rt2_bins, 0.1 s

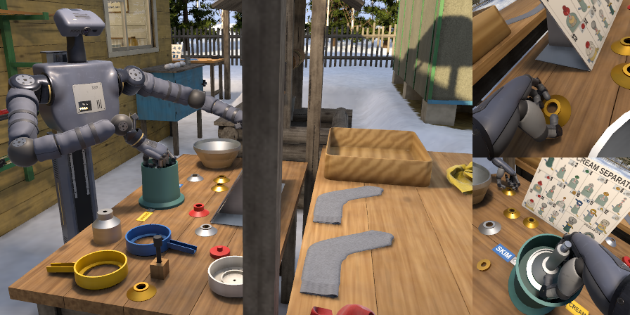R 491 58 127, -20 22 -95, 73 68 1, 26, tips 16 18 106, 17 75 107, 6 43 71, -10 40 62, -22 39 56. L 523 540 12, -5 -30 -95, -99 17 0, 18, tips 17 -23 107, 17 -68 108, 6 -44 71, -10 -40 62, -21 -39 56. Base. Camera 1705 -782 614, -67 68 -29, 72 70 -1

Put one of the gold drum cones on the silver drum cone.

0 128 128 128 128 128 128 185 128 128 128 128 128 128 128 128 129 128 128 128 128 128 128 128 128 128 128 128 128 245 128 128 128 128 128 128 128 128 127 128 128 127 128 128 127 128 128 128
